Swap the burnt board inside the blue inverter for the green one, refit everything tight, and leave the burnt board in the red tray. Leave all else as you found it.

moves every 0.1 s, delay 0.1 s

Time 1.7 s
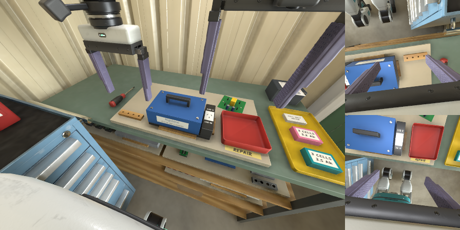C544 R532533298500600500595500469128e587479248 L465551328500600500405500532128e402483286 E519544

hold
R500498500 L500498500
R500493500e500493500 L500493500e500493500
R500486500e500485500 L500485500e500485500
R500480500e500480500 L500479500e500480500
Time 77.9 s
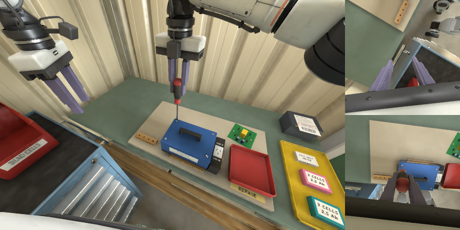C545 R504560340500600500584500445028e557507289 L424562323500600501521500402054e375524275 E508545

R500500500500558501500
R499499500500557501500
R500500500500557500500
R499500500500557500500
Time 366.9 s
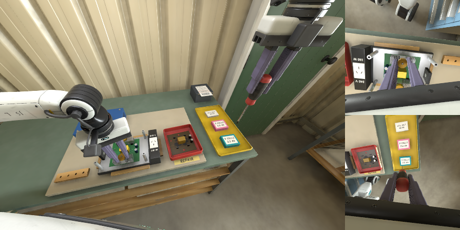C545 R564549326500600500600500495028e607504269 L452605299500600500407500464026e379534281 E508545

L500500500500555500500e500498500
L500500500500555500500
L500500500500551500500
L500500500500532500500
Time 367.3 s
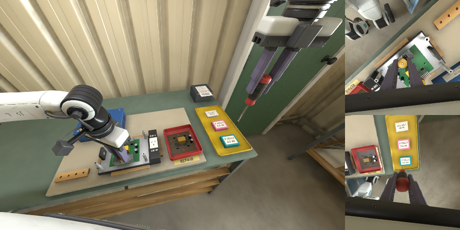C545 R564549326500600500600500495028e607504269 L451606299500600500414500551024e379534281 E508545

L500500500500512500500
hold
hold
L500500500500502500518
hold
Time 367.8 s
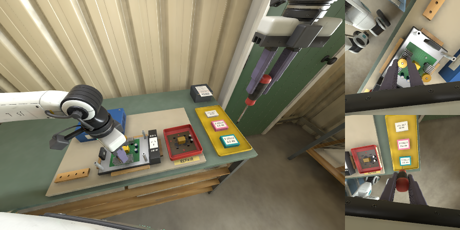C545 R564549326500600500600500495028e607504269 L451606299500600500419500559024e378534281 E508545

hold
hold
L500497500
L500483501500499500500
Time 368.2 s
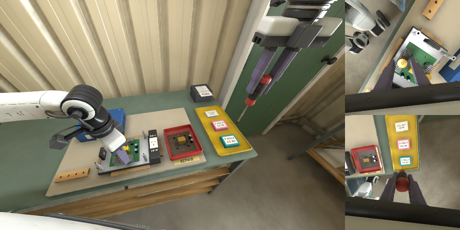C545 R564549326500600500600500495028e607504269 L451606299500600500420500560042e379534281 E508545

L499471503500496500500
L497475510500484500500e501486499
L496486519500471500500e502491501
L495496528500460500500e504498504
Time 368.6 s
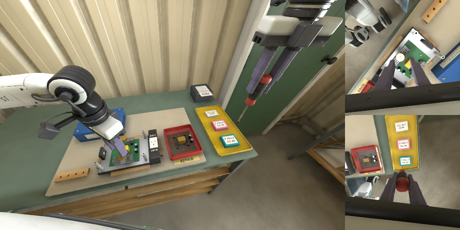C545 R564549326500600500600500495028e607504269 L450595304500600500408500539042e379529281 E508545

L493502533500452500500e503500504
L492505534500451500500
L493505531500456500500
L497503519500473500500
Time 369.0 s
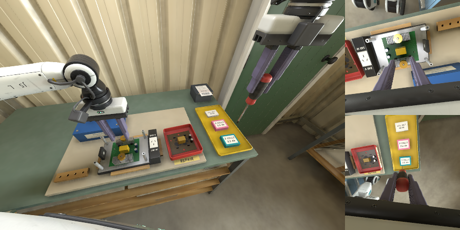C545 R564549326500600500600500495028e607504269 L448596316500600500403500477042e380529283 E508545

L499501506
hold
hold
L500509500
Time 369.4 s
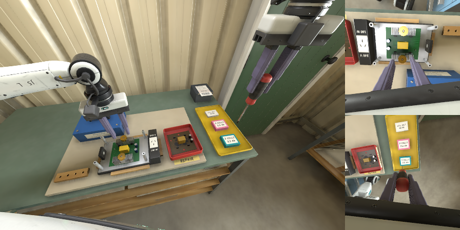C545 R564549326500600500600500495028e607504269 L447597319500600500407500462042e381530284 E508545

L500517500501500500500
L500519500
L500517500500500500460
L500510500500500500460
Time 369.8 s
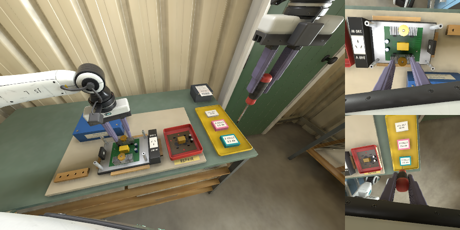C545 R564549326500600500600500495028e607504269 L447603319500600500407500462042e381532284 E508545

L500503500501500500460
hold
L500500500500500500464
hold
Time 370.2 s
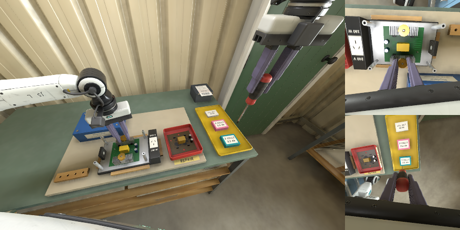C545 R564549326500600500600500495028e607504269 L447605319500600501407500462024e381533284 E508545

L500500500500502500500
L500500500500511500500
L500500500500521500500
L500500500500526500500
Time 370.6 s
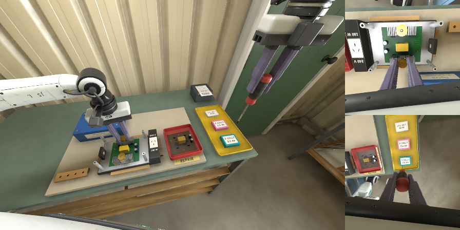C545 R564549326500600500600500495028e607504269 L447605319500600501404500472024e381533284 E508545

L500500500500525500500e502495501
L500500500500516500500
L500500500500507500500
hold
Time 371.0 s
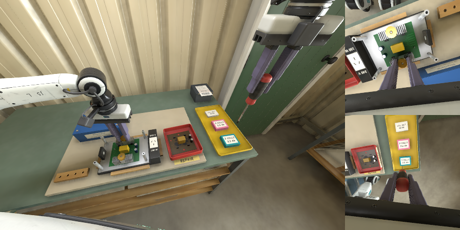C545 R564549326500600500600500495028e607504269 L447605319500600501400500498025e381532284 E508545

hold
L500500500500502500517
hold
hold
hold
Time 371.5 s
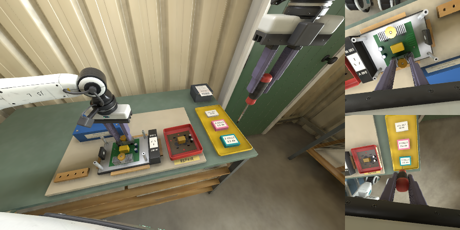C545 R564549326500600500600500495028e607504269 L447605319500600500400500499042e381532284 E508545

L500491500
L500475500
L498467501500498500500
L496468502500495500500
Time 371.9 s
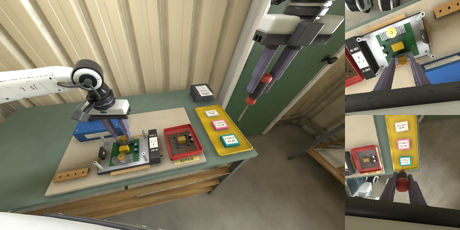C545 R564549326500600500600500495028e607504269 L447598319500600501400500499042e381530284 E508545

L490475507500485501500
L481484514500472501500
L473493520499461500503
L468498524500454500500
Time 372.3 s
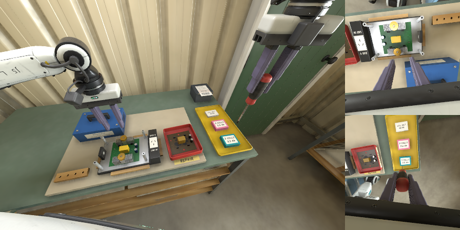C545 R564549326500600500600500495028e607504269 L441588324500600501405500468042e379527282 E508545

L465501525500451500500
L465502525500450500500e495498493
L465503525500450500500
L466502525501451501500
